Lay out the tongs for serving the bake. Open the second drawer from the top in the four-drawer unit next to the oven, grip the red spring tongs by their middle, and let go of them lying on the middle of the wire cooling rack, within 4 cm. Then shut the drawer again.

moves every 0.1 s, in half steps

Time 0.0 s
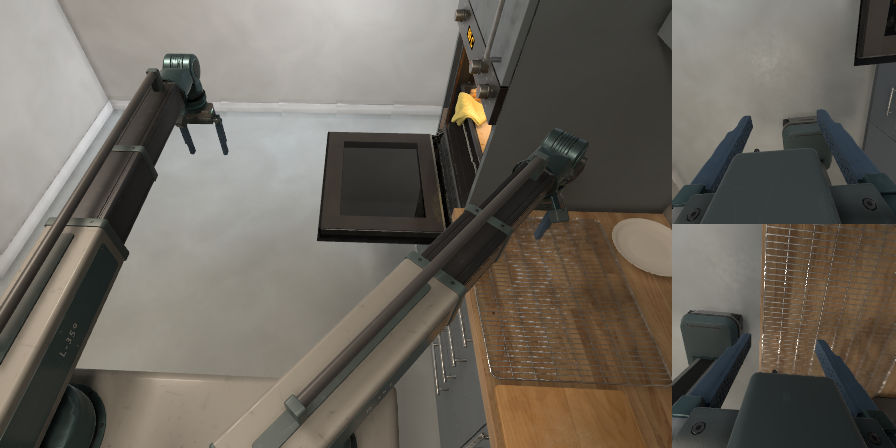C551 R600685391500600500600500496080e583622372 L410685464499600500600501496080e410622439

R499496497 L499496497
R496496498502500496500 L494496498
R493496497502498490493 L486496496
R486494496503498482500 L474496495
R481490494505496474487 L463496495
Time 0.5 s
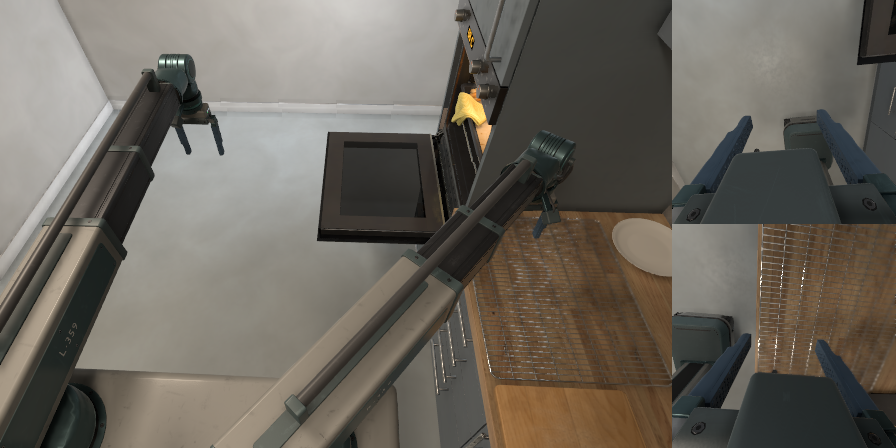C551 R599685391510599502599490497080e577622371 L406685464499600499600501496080e407622439

R476486494507496468500 L450496494
R474480495509496465481 L438496493
R474474495507494464500 L433496493
R472470494507494464494 L431496494
R471466496507496464500 L431496492
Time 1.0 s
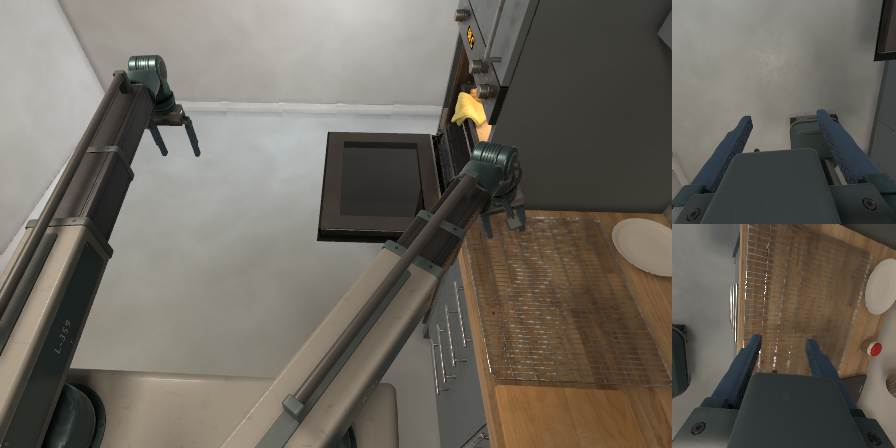C551 R592679390541590510591458500055e553622364 L389685463500600499600500496080e393622438

R468460497507496464494 L431496492
R465456496507496464500 L431496492
R463450495509496465494 L431496492
R459446495509494465500 L431496492501502498500
R454442496507494464495 L431496492
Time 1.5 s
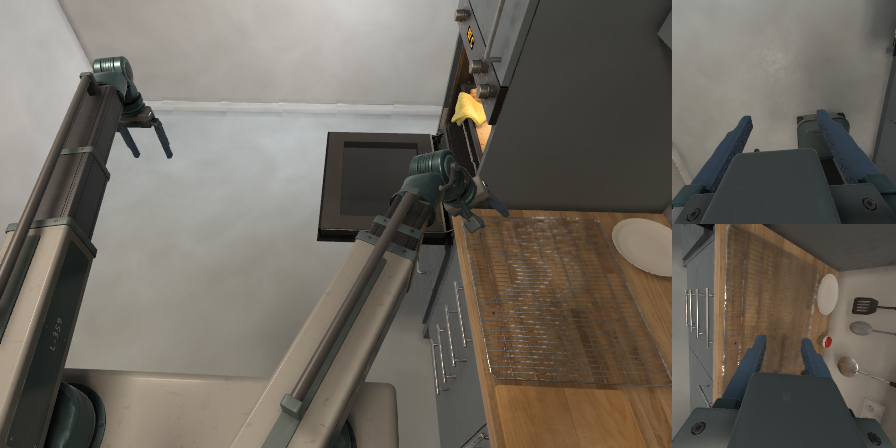C551 R581667390568571518572430500038e530622356 L371685461501600500600499495080e377622436

R451440497506496466500 L440496492502500501500
R451440497508496466500 L450496494
R460446496506496472500 L461496494
R471460496504498480500 L474496495
R484476497502498490500 L488496497
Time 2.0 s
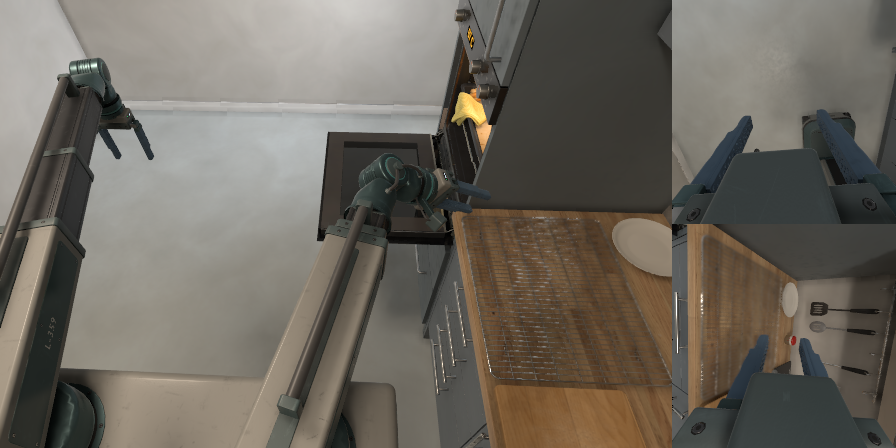C551 R570654389583550523552415497038e512622350 L360685460500600500600500495080e366622435

R494490498502500496497 L496496498
R499496497500500500497
R501498498500500500497
R501498498500500500497
hold
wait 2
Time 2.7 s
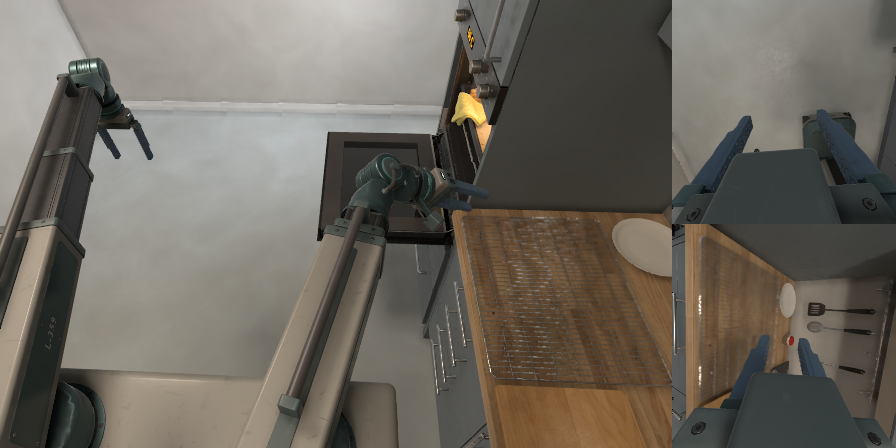C551 R570654390584550524552414498035e510622350 L359685460500600500600500495080e366622435

hold
R500498496 L499496497
R501498494
hold
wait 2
L501498498
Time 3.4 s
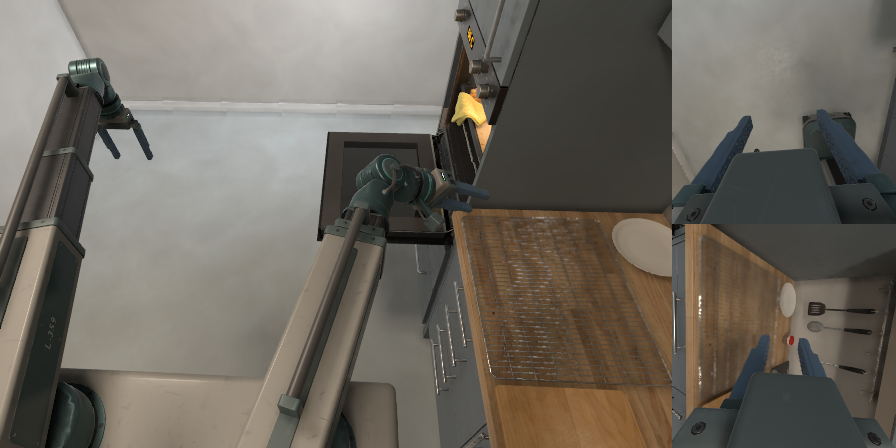C551 R570654389584550524552414498035e510622350 L359685460500600500600500495080e366622435

R499502497 L501502498
R499510497e500512500 L501510498e499512502
R501518498e500520500 L501516498e499520502
R501524498e502526501 L501522498e499526502
R501530498e500532500 L499528497e499532502
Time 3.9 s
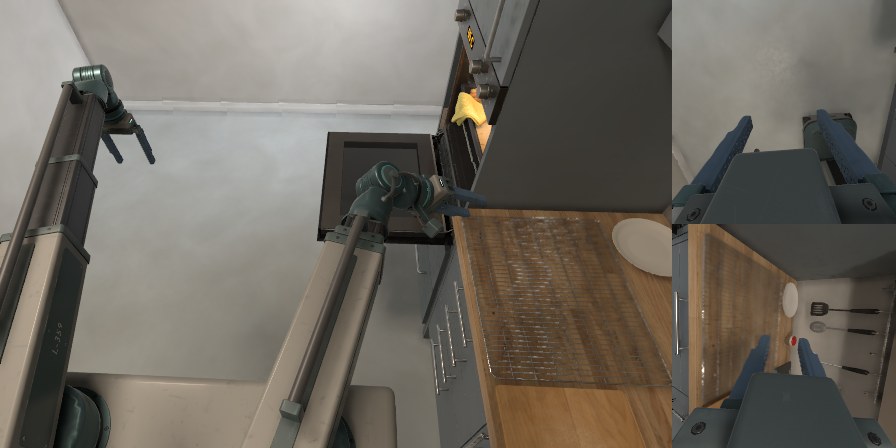C551 R570658389584550524552414498035e510627350 L359689460500600500600500495080e366627435

R499536497e500538500 L499536497e499538502
R499542497e500542500 L499542497e499542502
R501546498e502544501 L501546498e499544502
R501552498e504544502 L501550498e499544502
R501552498e504544502 L501552498e499544502
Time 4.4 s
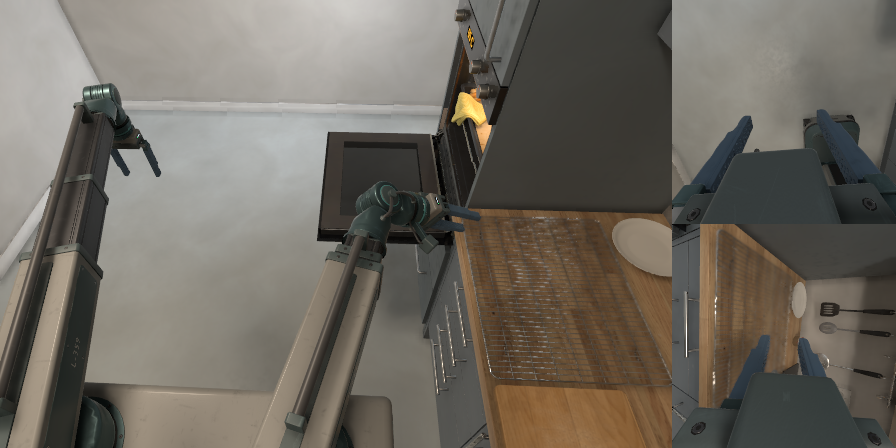C551 R570672389583551523553415498035e511638350 L359702460500600500600500495080e366638435

R502548496e502542501 L501552498e499542502
R500548496e502544501 L501552498e499544502
R499548497e502542501 L499554497e499542502
R501546498e501542503 L499552497e499542502
R501546498e501544503 L501552498e499544502
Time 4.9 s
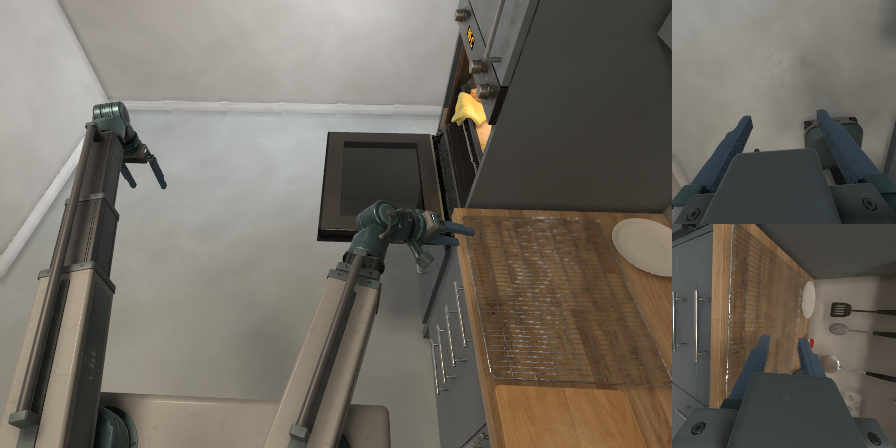C551 R570684389583551523553415498035e511651350 L359715460500600500600500495080e366651435

R499546497e499544502 L501552498e499544502
R499546497e499544502 L501552498e499544502
R501546498e502544501 L499552497e499544502
R501546498e501544503 L499552497e499544502
R501548498e502542501 L501554498e499542502
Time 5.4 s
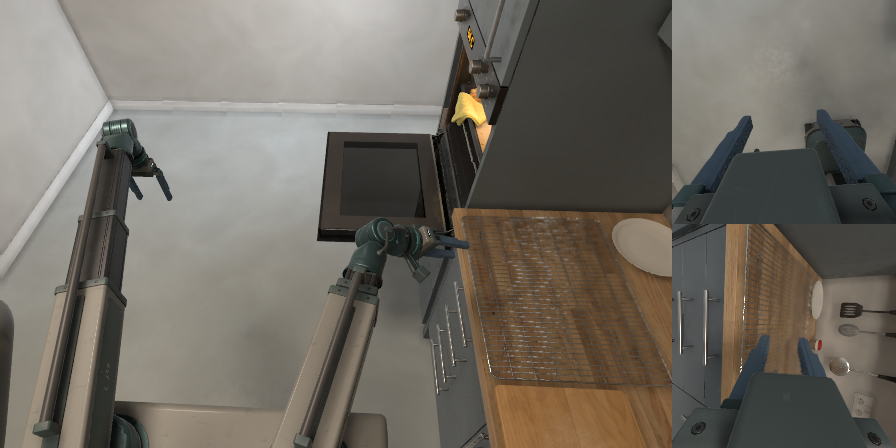C551 R570697389583551523553415498035e511663350 L359727460500600500600500495080e366663435

R499548497e502544501 L501554498e499544502
R499548497e502542501 L501554498e499542502
R501546498e499544502 L501552498e499544502
R501546498e501542503 L501552498e499542502
R501546498e502542501 L501554498e499542502
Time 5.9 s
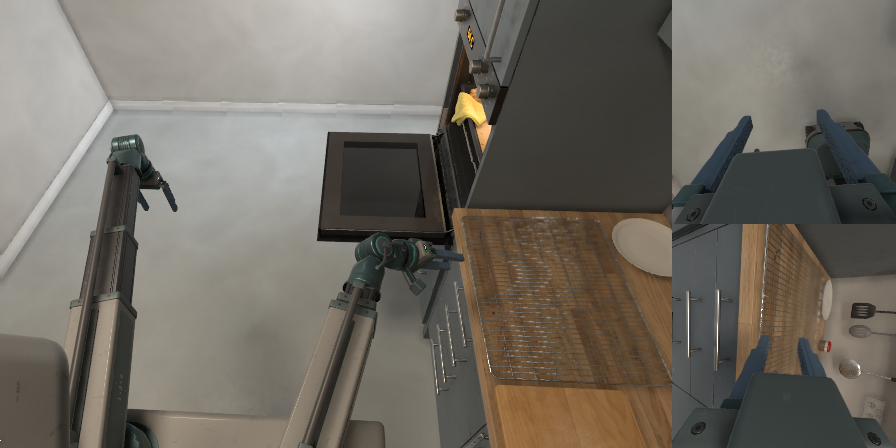C551 R570709389583551523553415498035e511676350 L359740460500600500600500495080e366676435

R499548497e502542501 L499554497e499542502
R499548497e502544501 L499554497e499544502
R501548498e501544503 L498554499e499544502
R501546498e501544503 L500554500e499544502
R501544498e499542502 L501552498e499542502
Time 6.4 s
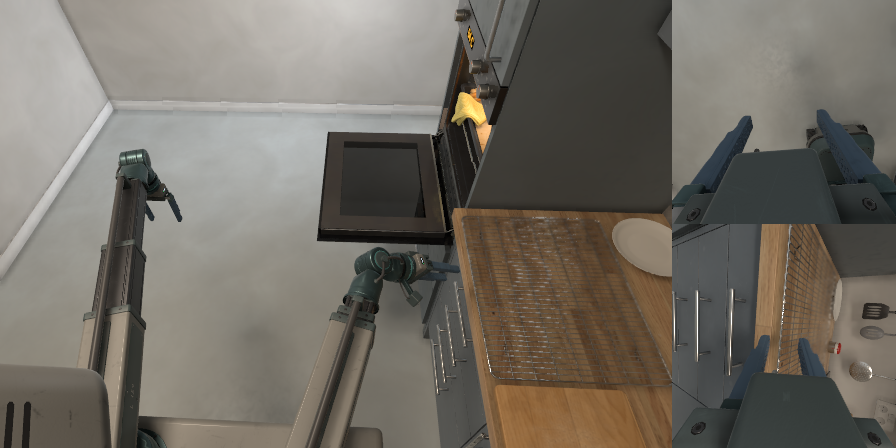C551 R570721389583551523553415498035e511688350 L359751460500600500600500495080e366688435

R499548497e499544502 L501554498e500544500
R498546499e499542502 L501552498e499542502
R500546500e501544503 L501554498e499544502
R501546498e502542501 L501552498e499542502
R501544498e500542500 L501552498e499542502
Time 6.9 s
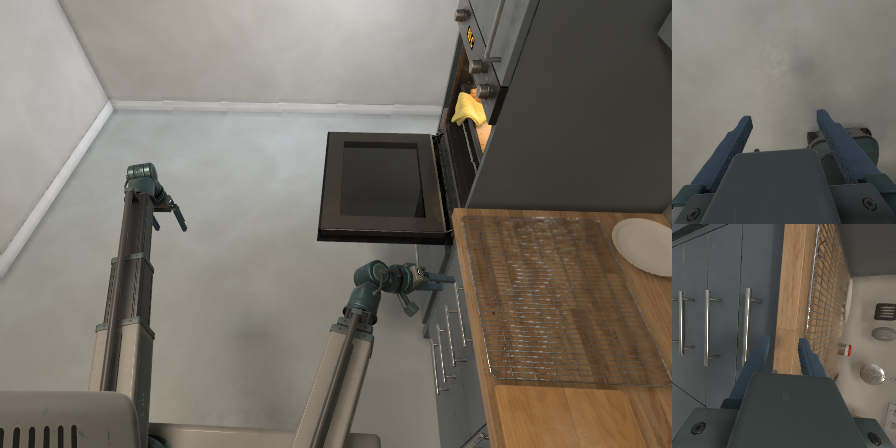C551 R570734389583551523553415498035e511701350 L359765460500600500600500495080e366701435

R499546497e500544500 L499552497e499544502
R499548497e502542501 L498554499e499542502
R501548498e502544501 L500552500e499544502
R501546498e502544501 L501552498e499544502
R501542498e500542500 L501548498e500542500
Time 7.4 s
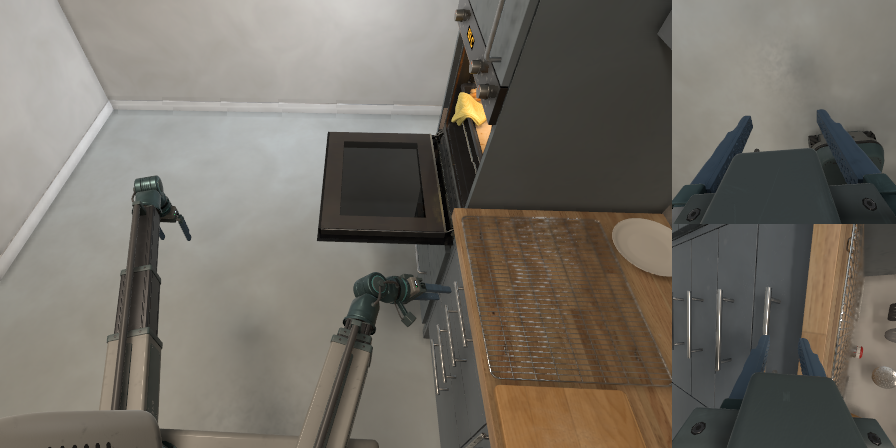C551 R570747389583551523553415498035e511713350 L359778460500600500600500495080e366713435

R501536498e498542499 L501542498e499542502
R500528500e497536501 L501534498e499536502
R498522499e497526501 L501522498e499526502
R499514497e500516500 L498512499e499516502
Re500508500 L498504499e499508502
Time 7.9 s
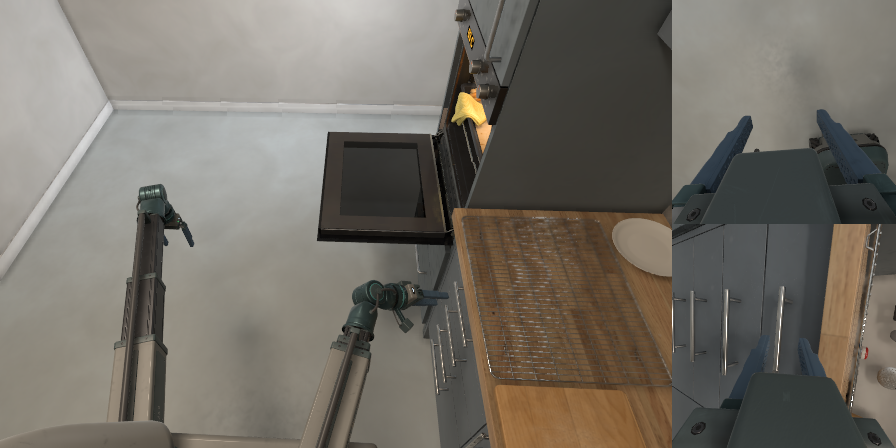C551 R570754389584550524552414498035e510722350 L359785460500600500600500495080e366722435

R501500498
L501496498
hold
hold
R501500498 L501498498
R501506498e500508500 L501506498e499508502
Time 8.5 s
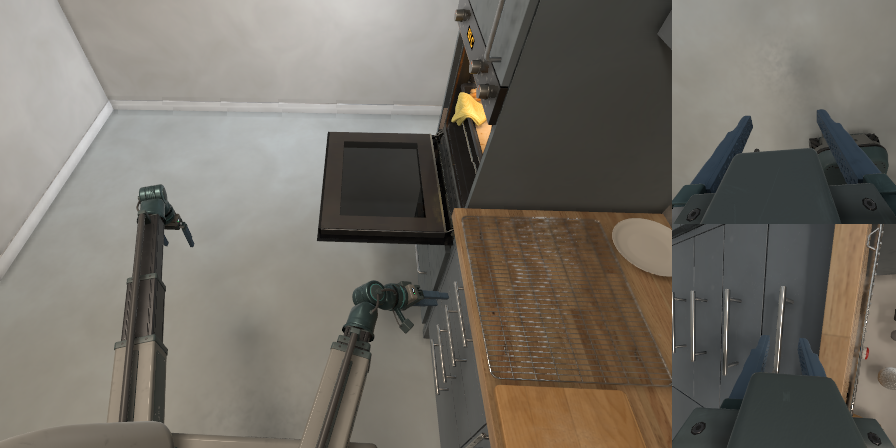C551 R570754389584550524552414498035e511722350 L359786460500600500600500495080e366722435

R499518497e500520500 L501516498e499520502
R498530499e500532500 L500528500e499532502
R500540500e501538503 L500540500e499538502
R501550498e504544502 L499550497e499544502
R501554498e504544502 L499554497e500544500
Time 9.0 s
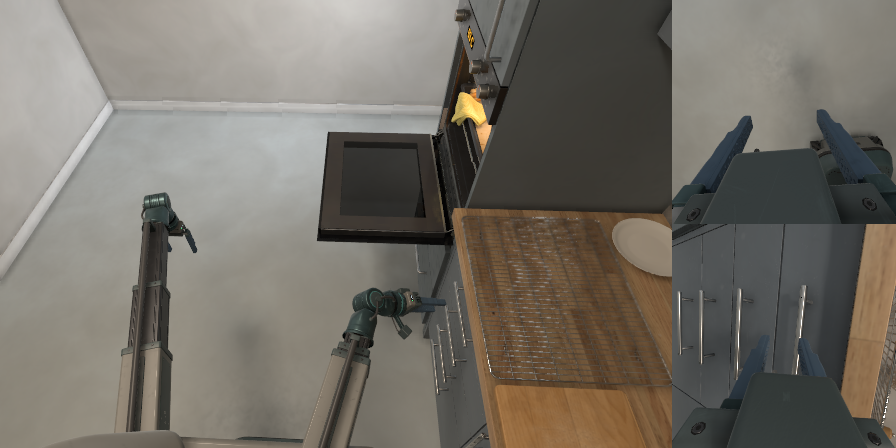C551 R570765389583551523553415498035e511731350 L359796460500600500600500495080e366731435

R501550498e502544501 L501552498e499544502
R501548498e502544501 L500554500e499544502
R499546497e500544500 L500552500e499544502
R499546497e500542500 L501554498e499542502
R501544498e500542500 L501552498e500542500
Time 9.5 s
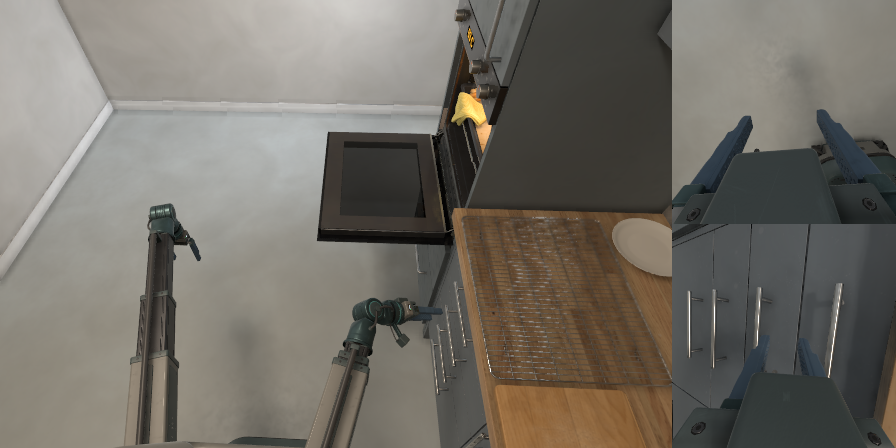C551 R570777389583551523553415498035e511744350 L359808460500600500600500495080e366744435

R501546498e502544501 L501554498e499544502
R500546500e501542503 L498552499e499542502
R500548500e501544503 L498554499e499544502
R501546498e502542501 L501552498e499542502
R499546497e500544500 L501554498e499544502
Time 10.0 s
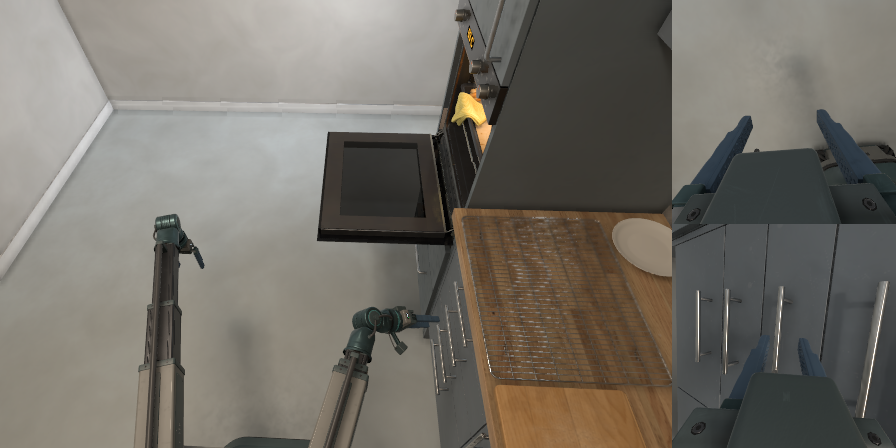C551 R570789389583551523553415498035e511756350 L359819460500600500600500495080e366756435

R499542497e498544499 L501550498e499544502
R500534500e496542498 L500540500e499542502
R500520500e497528501 L500524500e499528502
hold
hold
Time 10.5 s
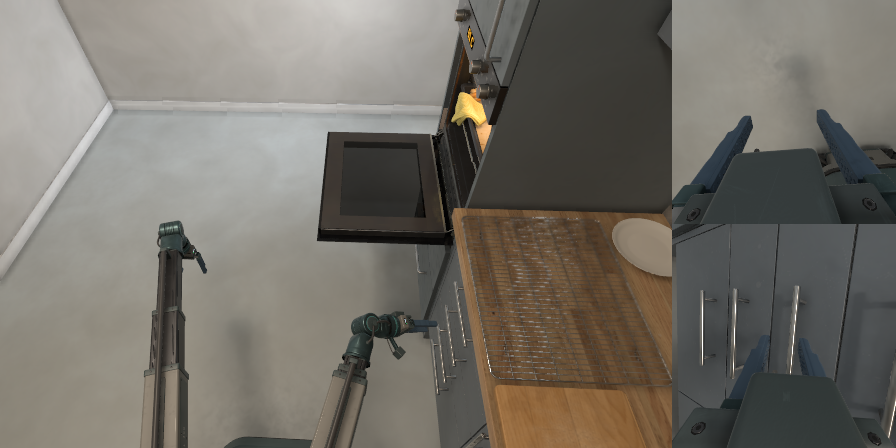C551 R570796389584550524551414498035e510765350 L359828460500600500600500495080e366765435

hold
hold
R513500499
R529502499501500503500
R542504498
R548504499500500504500
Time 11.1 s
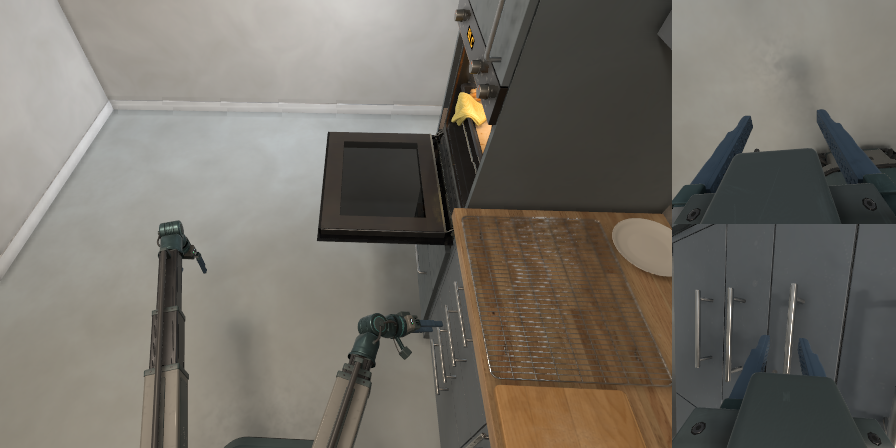C551 R575797389583551524553415497035e515765350 L359828460500600500600500495080e366765435

R544510504499500506500
R537514505501500509500
R530514506501500509500
R525514507501500509500
R520512504501500509500
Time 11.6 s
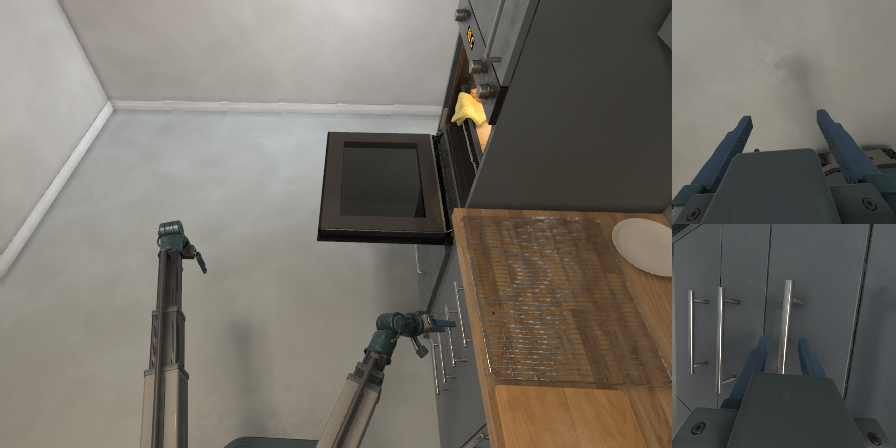C551 R585801391579557524559420497035e525765353 L359828460500600500600500495080e366765435

R514510502501500507500
R506504501
hold
hold
R500498500500500500465
hold
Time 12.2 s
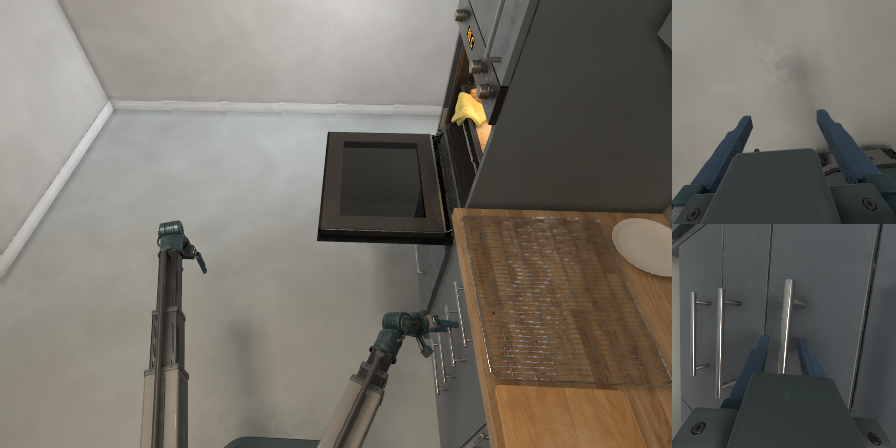C551 R587803391576560524562422497035e528765354 L359828460500600500600500495080e366765435

hold
hold
hold
hold
R496498498
R490498498
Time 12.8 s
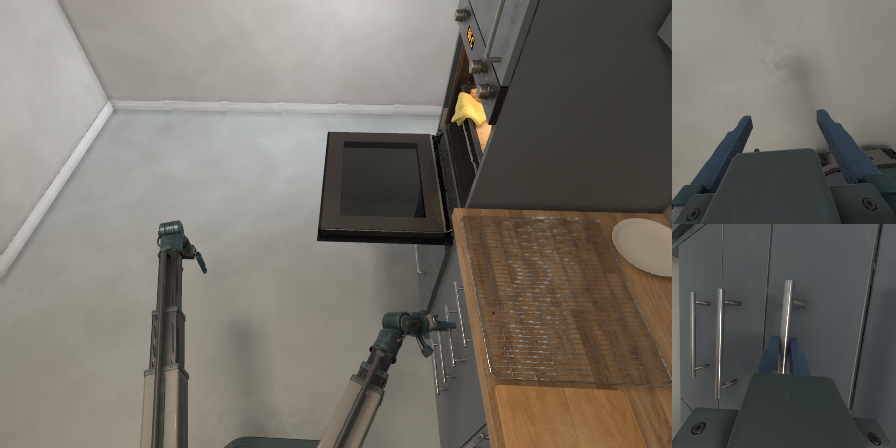C551 R588802391577560524562422497012e528765354 L359828460500600500600500495080e366765435

R470498500
R445498501
R414498502
R396498503 L498498499
R392498504
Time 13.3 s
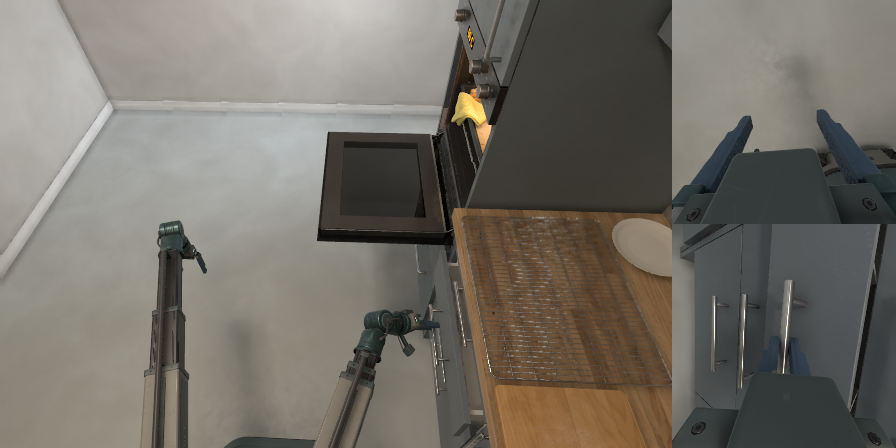C551 R572803392577560523562421497012e515765354 L359828460500600500600500495080e366765435

R392498504
R394498504 L499496497
R394498504
R394496504
R394496504
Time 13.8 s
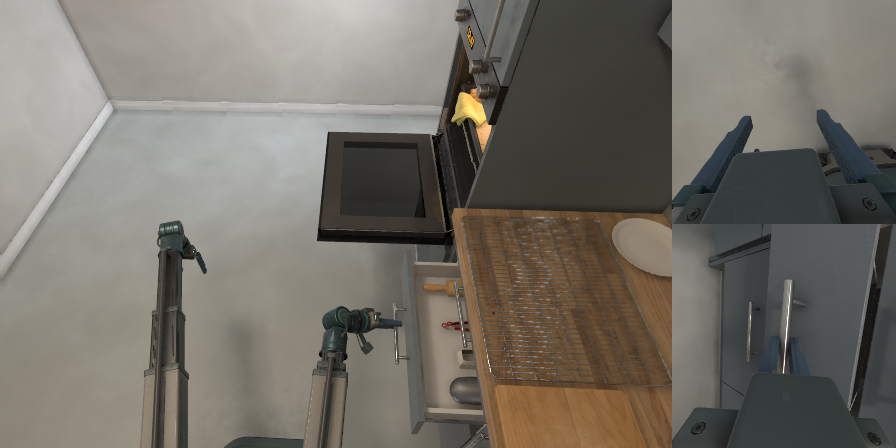C551 R543803393577560523562421497012e493765354 L359828460500600500600500495080e366765435

R395496505
R395496505
R393496506
R393496506
R395496507
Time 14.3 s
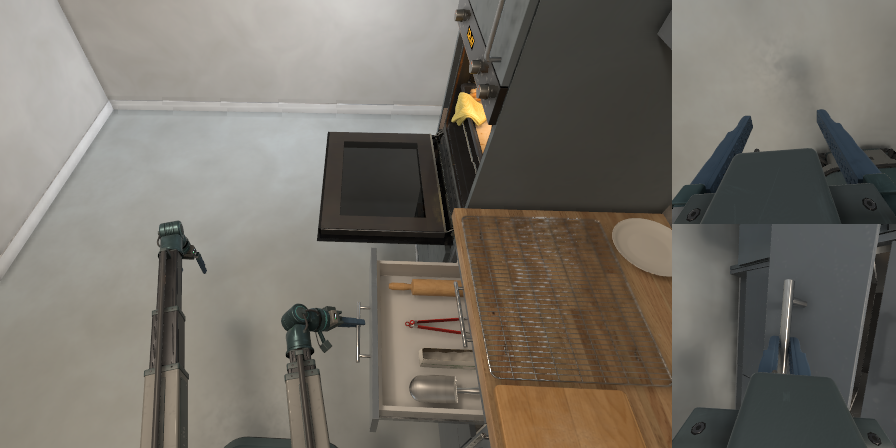C551 R513803395577560522562421497012e471765356 L359828460500600500600500495080e366765435

R397496506
R395496507
R397496506
R408496506
R421496506
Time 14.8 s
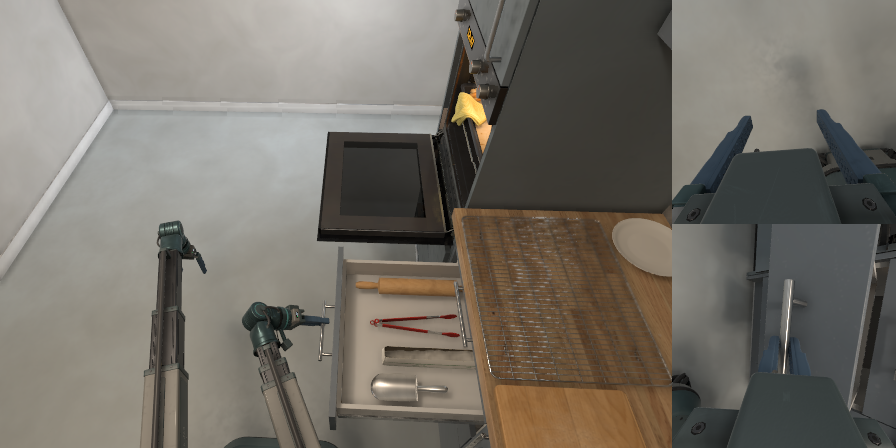C551 R486803396577560522562422497012e449765359 L359828460500600500600500495080e366765435

R441496505
R462496503
R481496503503498499524
R492496503
hold
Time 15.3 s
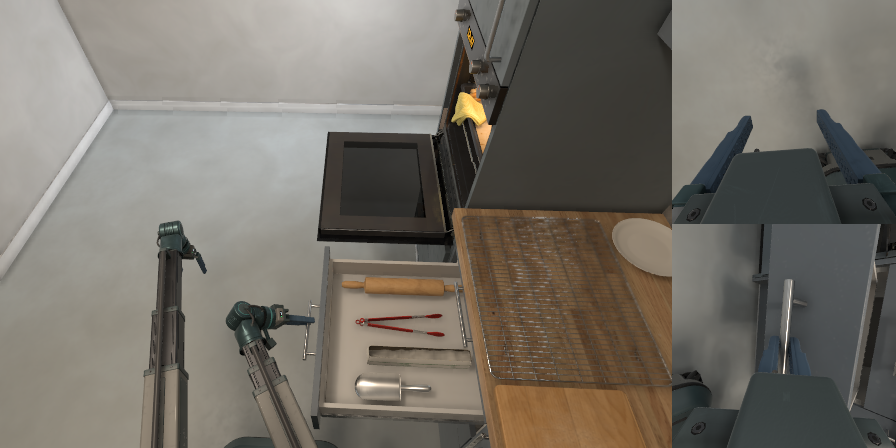C551 R477803396577560523562422497012e441765360 L359828460500600500600500495080e366765435

hold
hold
hold
hold
hold
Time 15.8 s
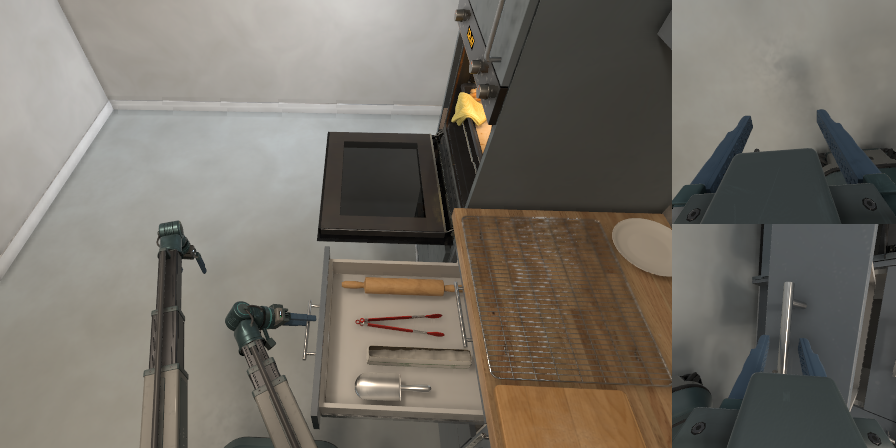C551 R476802397577560524562421497036e441765360 L359828460500600500600500495080e366765435

R497496497
R489490495500500496500
R479482493499500491500
R468476488499500487500
R468474488499500487500
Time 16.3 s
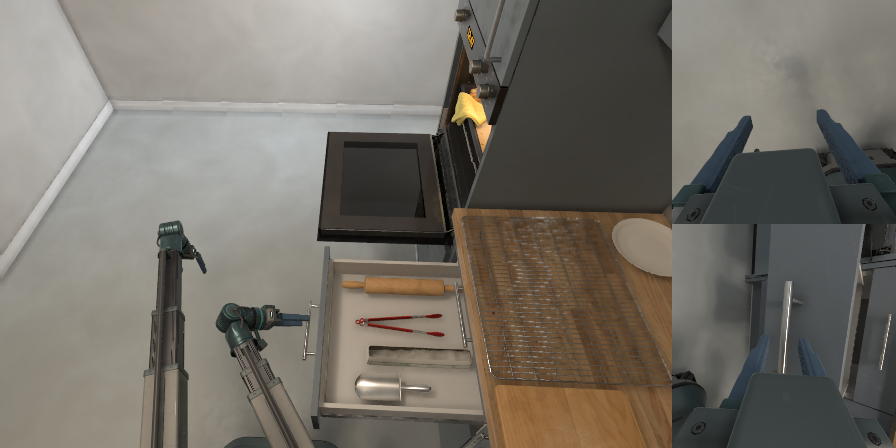C551 R472799395580555524557418497036e435765359 L359828460500600500600500495080e366765435

R473480491500500489500
R485486494501500494500
hold
R501496498
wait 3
R500498500
R502498501
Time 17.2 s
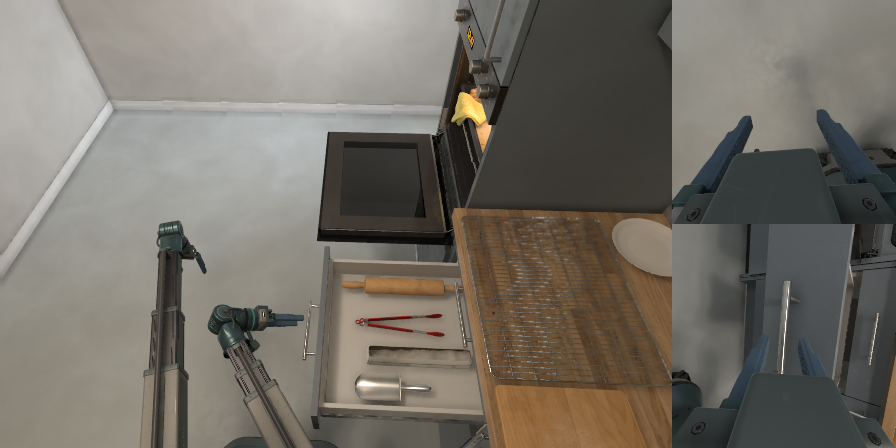C551 R468797394583550524552415498036e430765358 L359828460500600500600500495080e366765435

hold
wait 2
R501494498 L503494499
R500484500e499488502 L503484499e501488503
R500472500e499474502 L500470500e499474502
R501458498e500464500 L500458500e499464502
